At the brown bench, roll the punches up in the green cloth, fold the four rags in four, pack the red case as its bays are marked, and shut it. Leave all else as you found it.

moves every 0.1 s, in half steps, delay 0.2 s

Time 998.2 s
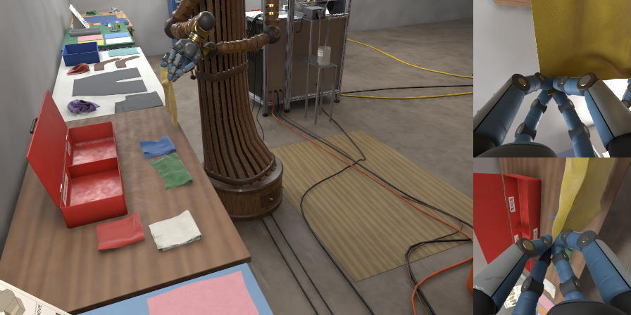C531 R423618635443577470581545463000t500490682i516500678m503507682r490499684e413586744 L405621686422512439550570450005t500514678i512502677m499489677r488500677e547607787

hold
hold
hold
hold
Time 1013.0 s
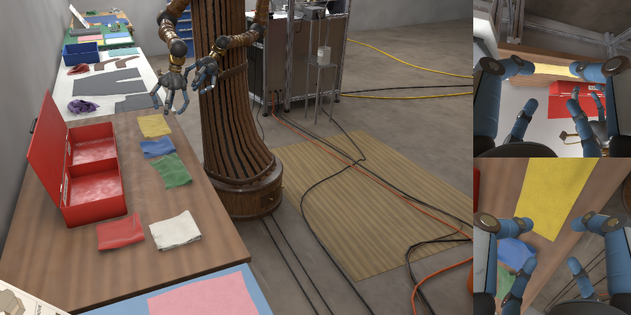C531 R412659641473595486596527500087t500447679i553500678m500553679r447500679e403576750 L437654706443568454582552476081t500550679i550500679m500450679r450500679e529610828

R473490509511470493500e499496508 L545474517504498495500t500503500i503500500m500497500r497500500e509500516
R476500512508466495500t500498500m500502500r498500500e504498517 L537478514504496495500e501500513
R477504515506466496500e506500517 L534482513504496495500t500502500i502500500m500498500r498500500
R478504513506466496500e507500515 L534482513504498495500t500502500i502500500m500498500r498500500
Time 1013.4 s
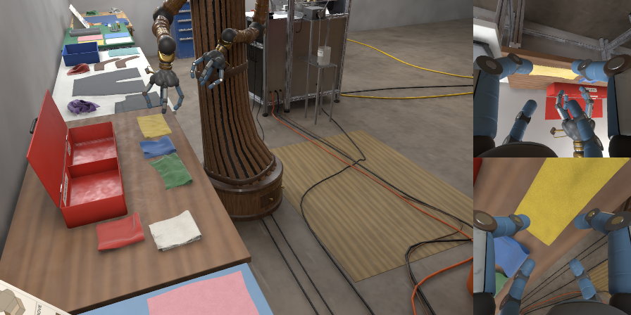C531 R405656643483598492594519527100t500440679i560500678m500560679r440500679e399571749 L449648710447572455585549479089t500555679i555500679m500445679r446500679e529609836

R478506513506466496500e508502514 L533482514504498495500
R479506511507466494500i501500500m500501500r499500500e507502511 L534482513503496497500t500502500i502500500m500498500r498500500e504500508
R478504513506466496500e505504508 L534484511503498497500t500501500
R478504513506464496500e506502507 L534484511504498495500t500501500r498500500
